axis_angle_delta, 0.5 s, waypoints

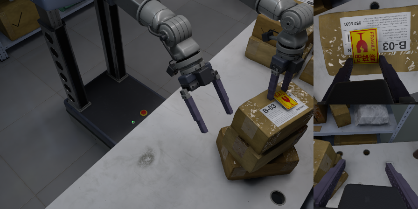R 844 -311 404, 70 -12 -71, -17 -99 0, 80. L 908 -58 338, 15 -4 -99, -26 -96 0, 51. Camera 1012 -723 991, -41 46 -78, 75 66 0

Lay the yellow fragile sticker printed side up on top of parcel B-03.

right position: 0.0 0.0 0.0; rotation: 0.88 -0.28 0.38 0.4
left position: 0.1 0.0 -0.1; rotation: -0.38 -0.92 -0.09 0.1; gripper: 6.4
